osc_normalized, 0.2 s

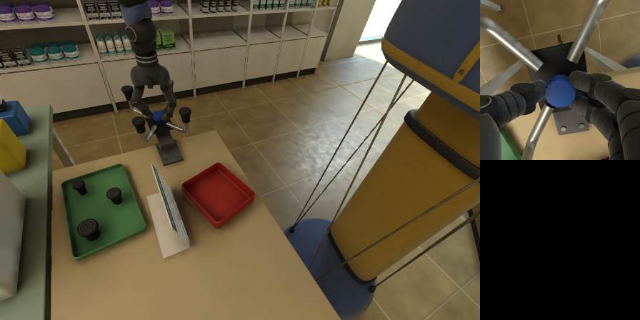R 742 -394 954, 0 0 -100, -100 8 0, 24, tips 0 -26 176, 15 20 177, -15 21 178. Base. Camera 702 333 1457, -25 -65 -72, -96 28 8

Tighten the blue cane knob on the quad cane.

[0.000, -0.003, 0.001, 0.001, 0.005, -0.585, 0.88, 0.000, 0.000, 0.000, 0.000, 0.000, 0.000, 0.000, 0.000, 0.000, 0.000, 0.000, 0.000]
